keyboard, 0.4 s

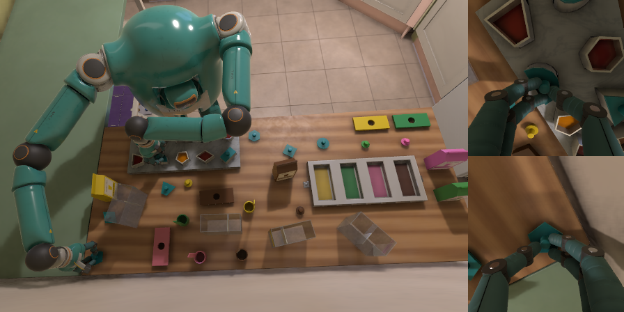R -562 961 -7, 1 100 -1, -44 0 -90, 9, tips 0 -15 146, 12 12 148, -12 10 147. L -343 923 354, -4 100 -2, 47 4 88, 3, tips 0 11 144, 12 -14 147, -12 -5 145. Base. Camera 1841, -5 93 35, 100 6 0

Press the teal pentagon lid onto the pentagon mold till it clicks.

R> x9 thumb 0 5 -2 index 0 -5 -2 middle 0 -3 -2 L> x3 index 0 -2 0
